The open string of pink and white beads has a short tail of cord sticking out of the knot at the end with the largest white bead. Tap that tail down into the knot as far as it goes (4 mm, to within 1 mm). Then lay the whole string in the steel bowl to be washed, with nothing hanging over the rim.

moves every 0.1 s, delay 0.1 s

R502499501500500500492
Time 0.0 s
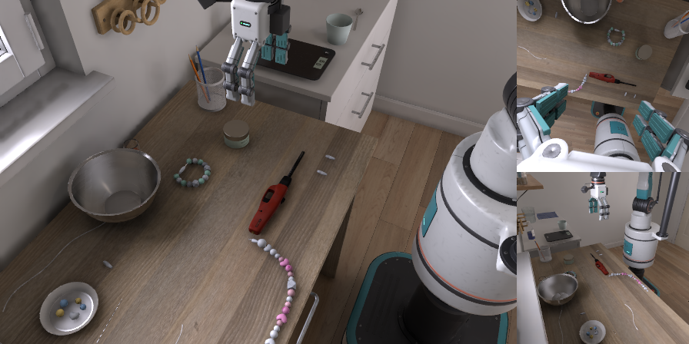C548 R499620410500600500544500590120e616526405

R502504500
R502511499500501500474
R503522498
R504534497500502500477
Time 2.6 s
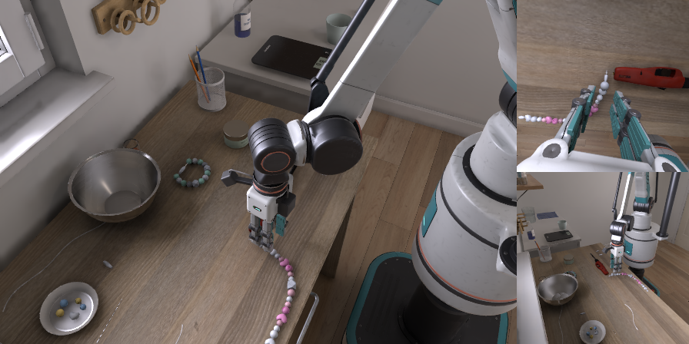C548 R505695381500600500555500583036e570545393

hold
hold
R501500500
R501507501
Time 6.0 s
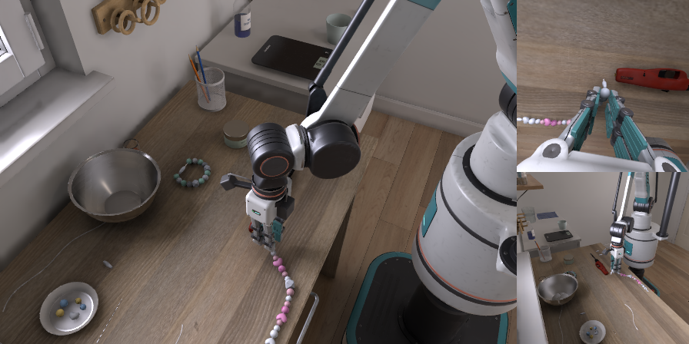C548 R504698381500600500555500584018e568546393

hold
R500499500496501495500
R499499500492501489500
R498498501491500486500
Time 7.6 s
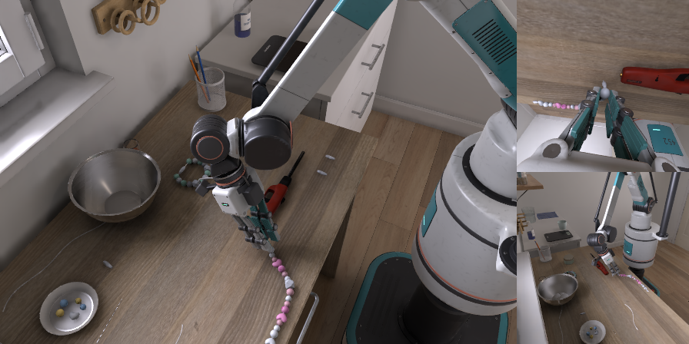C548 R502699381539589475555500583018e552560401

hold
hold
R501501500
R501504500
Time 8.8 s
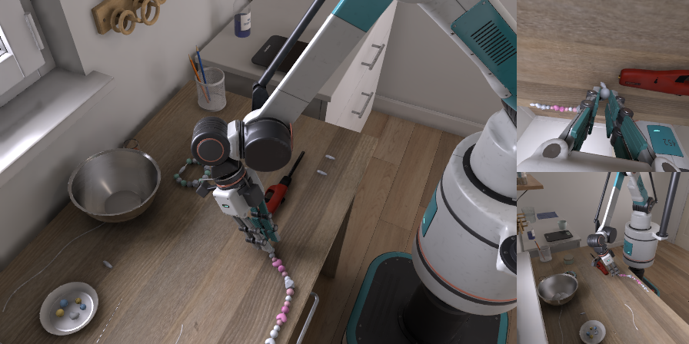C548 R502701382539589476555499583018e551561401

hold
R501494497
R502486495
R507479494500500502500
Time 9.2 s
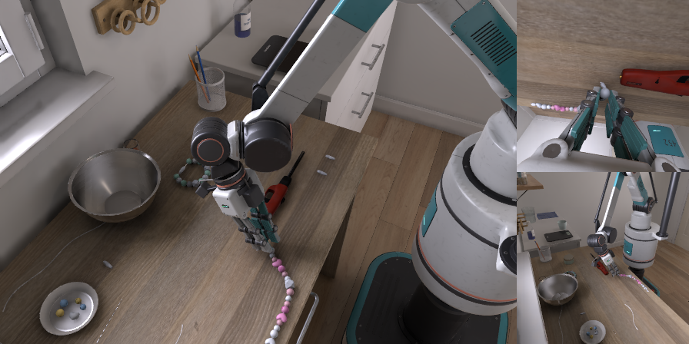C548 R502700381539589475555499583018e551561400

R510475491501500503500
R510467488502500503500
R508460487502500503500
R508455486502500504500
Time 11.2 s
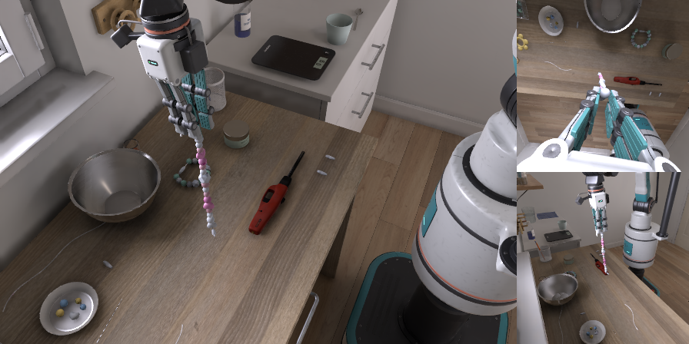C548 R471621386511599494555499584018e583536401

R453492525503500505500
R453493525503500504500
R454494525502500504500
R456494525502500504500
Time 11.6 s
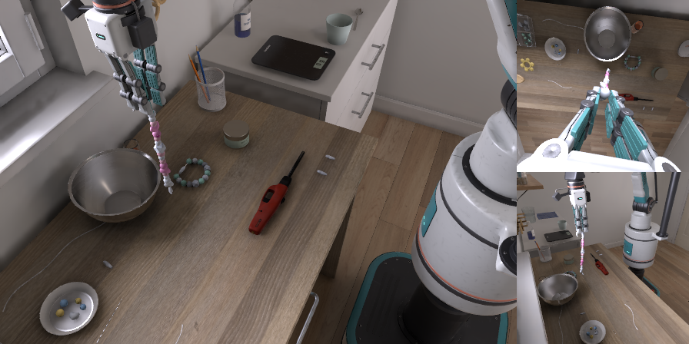C548 R450617397506600497555499584018e568545403

R459494523502500504500
R467495519502500504500
R474497515502500503500
R480497512501500503500
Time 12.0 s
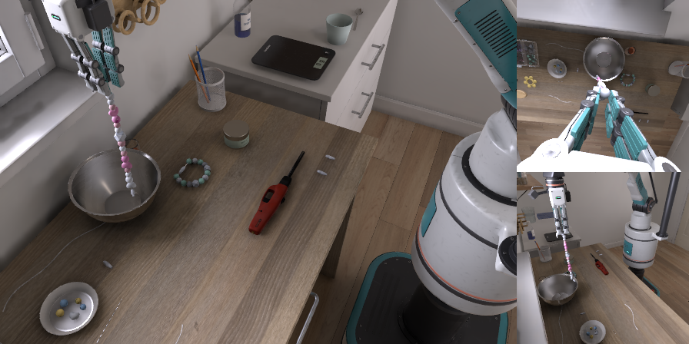C548 R432615406501600500555500584018e554558405

R484497510501500502500
R492498507
hold
hold
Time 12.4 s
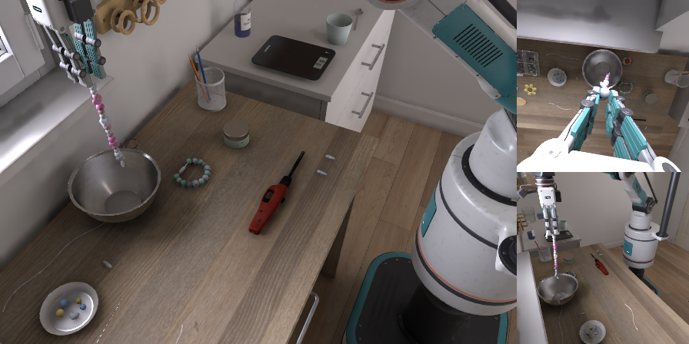C548 R425615410499600501555500584018e547566406

hold
hold
R501507501
R501518501
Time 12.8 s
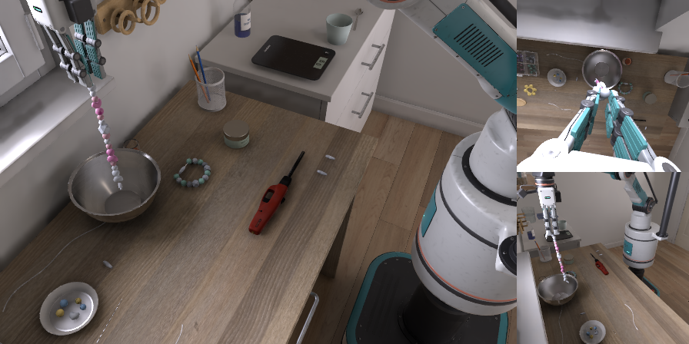C548 R425615410499600501555500584018e547566406

R500531501500500501500
R500540501
R501547501
R501549501
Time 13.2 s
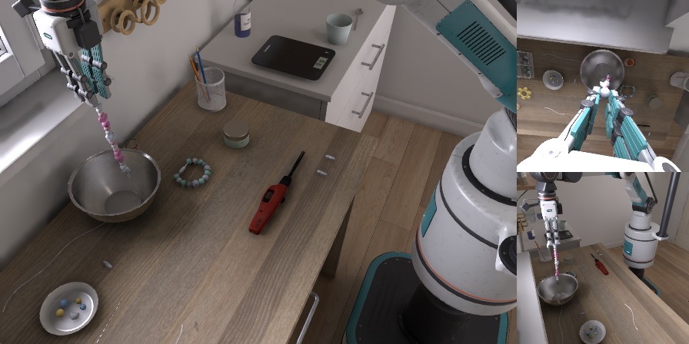C548 R424628411498600501555500584018e548564407

R500548501
R501546501
R501545501
R501545501
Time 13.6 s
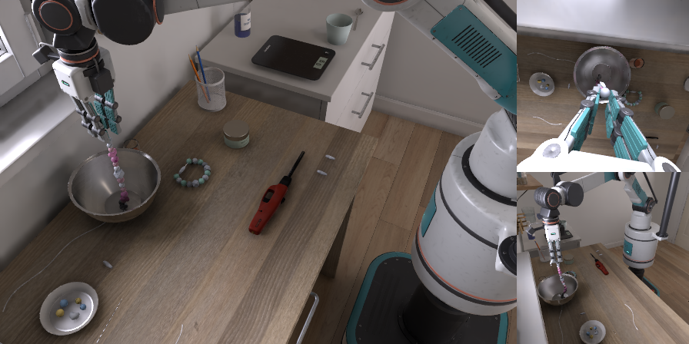C548 R424650411498600501555500584018e546567407

R501544500
R501544500
R502542500
R502539500
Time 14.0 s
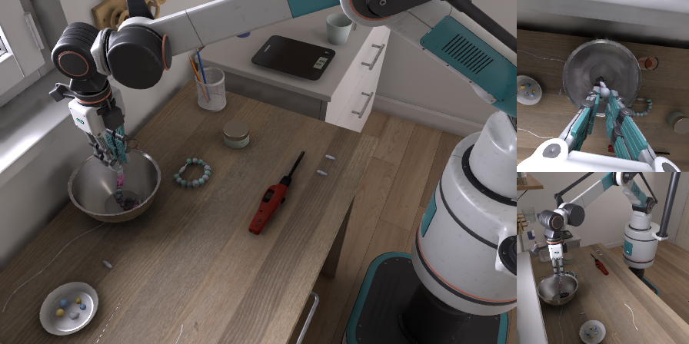C548 R424671411498600501555500584018e541574407

R502533500
R503527500
R503525499
R503524499
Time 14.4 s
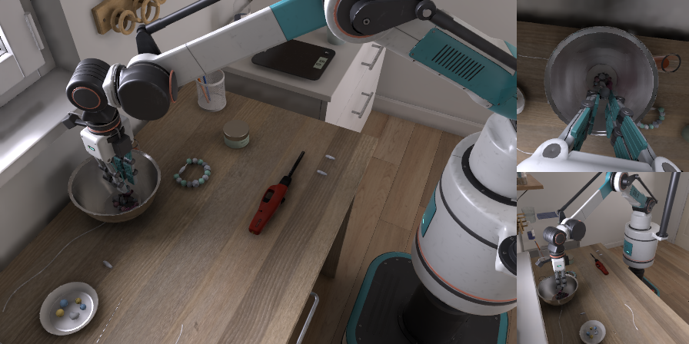C548 R424687411498600501555500584018e538580407

R503522499
R503516499
R502508499
hold
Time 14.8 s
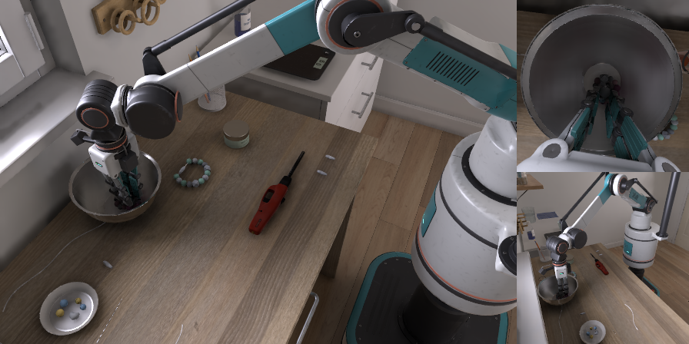C548 R425698410498600501555500584018e535585407

hold
hold
hold
hold
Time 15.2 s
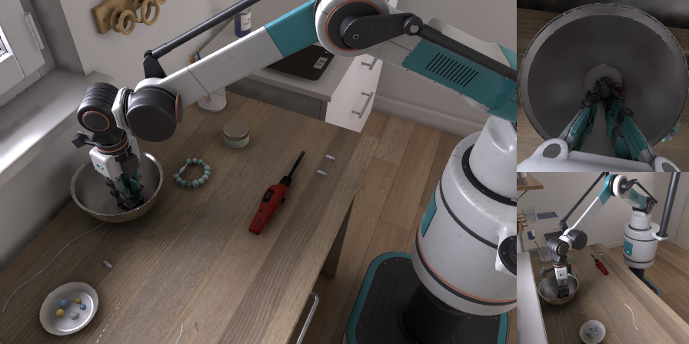C548 R425698410498600501555500584018e535585407

hold
hold
hold
R501498501500500501518
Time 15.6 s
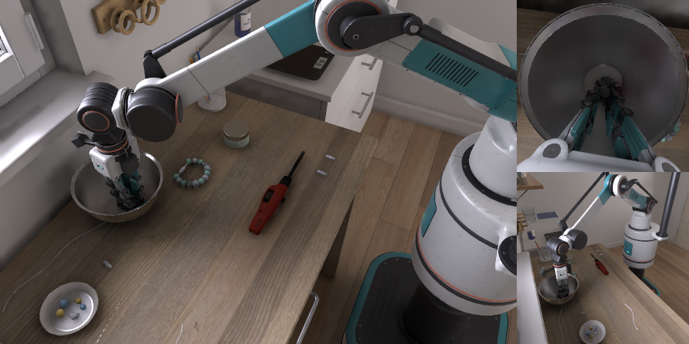C548 R425698410498600501555500584018e535585407

hold
hold
hold
R502498500
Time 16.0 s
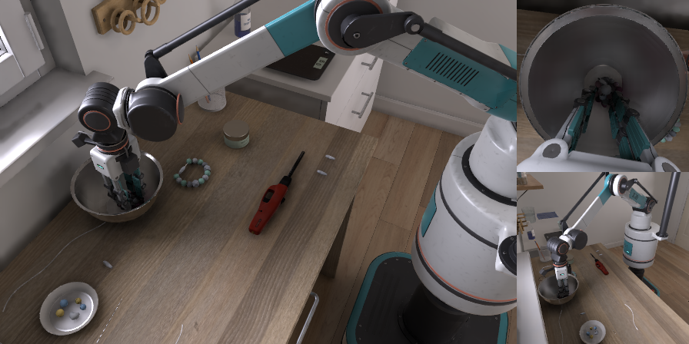C548 R425698410497600501555500584037e535585407

R503493499
R505486498
R508476496
R511466494
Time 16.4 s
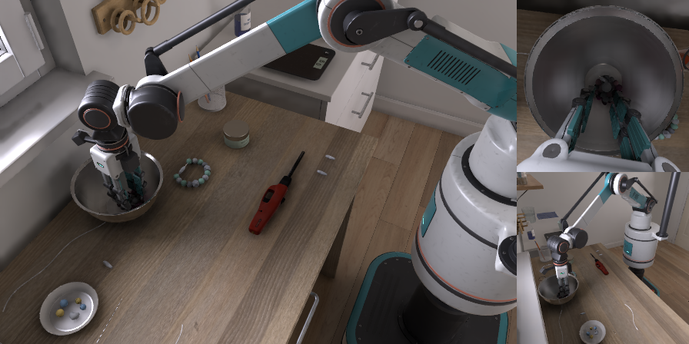C548 R426696409497600501555500584036e537582406

R514458492
R515454491
R514456492
R513460493
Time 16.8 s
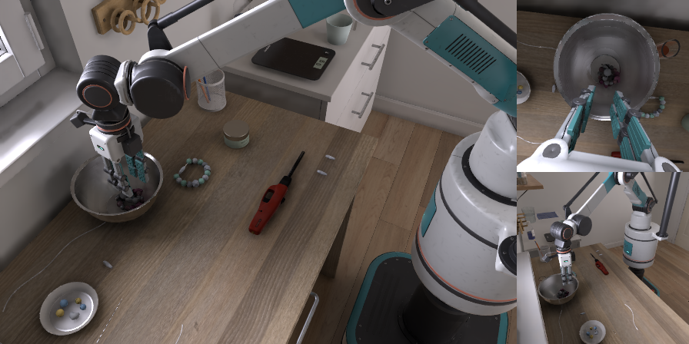C548 R431679406497600501555501584036e544570405

R511469495
R508478496
R504488498
hold
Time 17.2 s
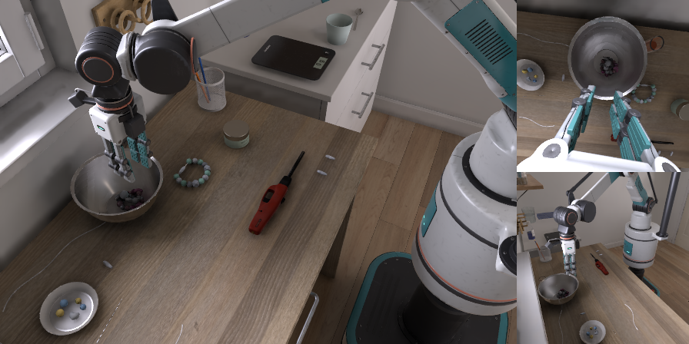C548 R436666403497600501555500584036e551561404

R501498500
hold
hold
hold
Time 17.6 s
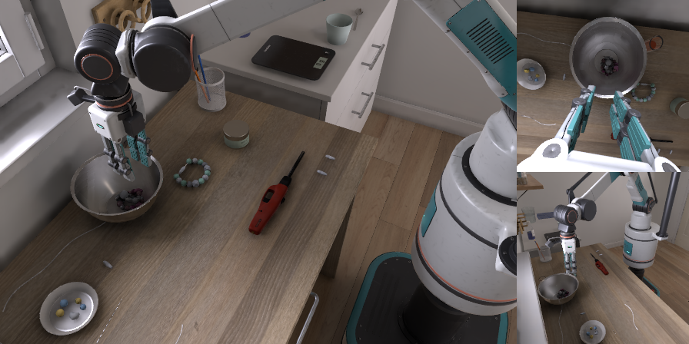C548 R436665403497600501555500584036e551561403

hold
R501498501
hold
hold
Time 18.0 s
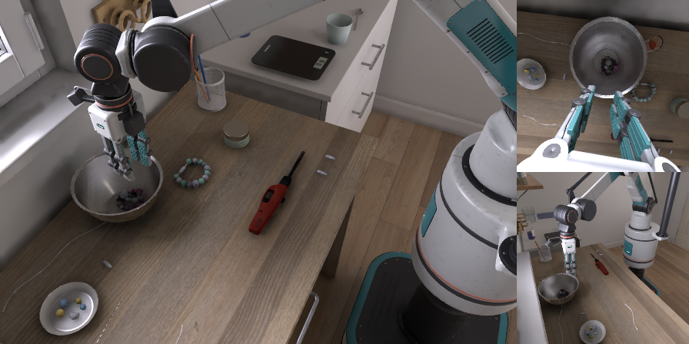C548 R436665403497600501555500584036e551561403

done
